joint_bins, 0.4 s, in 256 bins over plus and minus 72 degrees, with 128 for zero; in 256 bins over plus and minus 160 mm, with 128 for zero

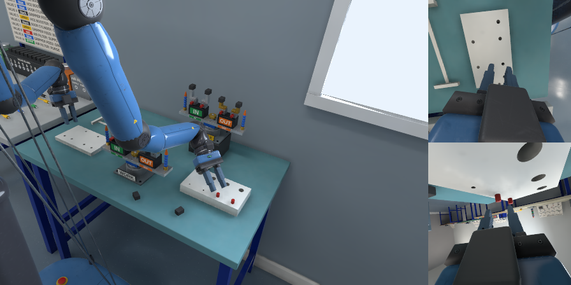R joints 7 13 62 -48 -98 -64, 405 -424 83, -39 -70 -60, 87 -49 1, 34. L joints 25 3 92 15 -108 -129, 400 304 103, -10 -32 -94, -96 29 0, 25. Torso joints 837. Base. Camera -327 -715 779, 77 34 -55, 46 -88 10

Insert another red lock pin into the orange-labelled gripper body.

129 132 117 129 133 134 94 128 128 128 128 128 128 69 128 128 128 128
